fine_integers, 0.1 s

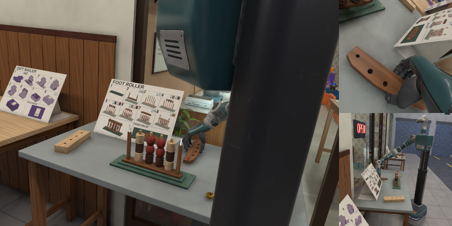R 592 -275 20, -2 -3 -100, 58 81 -4, 44, tips 16 17 124, 21 76 125, 4 76 125, -12 76 121, -27 72 109. Base. Camera -362 271 504, 88 -38 -28, -36 -93 9
59194,-27541,2027,-9625,-29772,615,4431,1582,1657,12429,2133,7587,12511,433,7591,12516,-1225,7566,12139,-2737,7178,10917,0,0,0

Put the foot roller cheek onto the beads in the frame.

59136,-27477,6102,-9515,-29879,551,2954,1581,4357,11829,2024,5900,12213,462,6660,12307,-1191,7204,12060,-2731,7161,10916,10,7,-3
